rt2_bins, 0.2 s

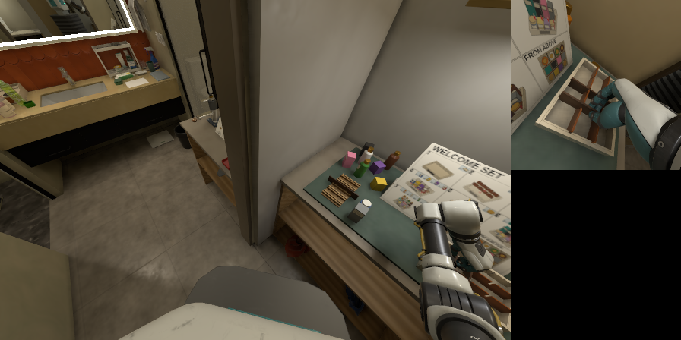R 356 -633 66, -3 -6 -100, -65 -76 6, 0, tips 15 39 124, 24 53 126, 7 54 125, -10 43 56, -22 42 51. Base. Camera 69 10 717, 65 13 -75, 20 -98 0

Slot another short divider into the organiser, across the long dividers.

0 128 128 124 128 128 128 255 128 128 128 128 127 128 128 129 129 128 128 128 128 128 128 128 128 128
